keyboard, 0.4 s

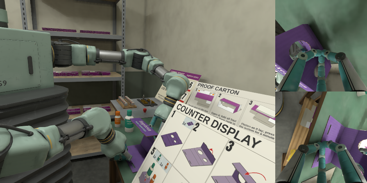R -38 399 602, 36 81 47, 86 -48 17, 0, tips 0 -3 145, 8 6 146, -5 7 145. L 84 347 652, -34 93 -14, 86 37 35, 0, tips 0 8 146, 6 -2 144, -7 -2 144. Base. Camera 413, 1 22 98, 100 -3 0

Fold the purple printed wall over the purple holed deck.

L> a13 r1 s6 i1 l3 index 0 0 1
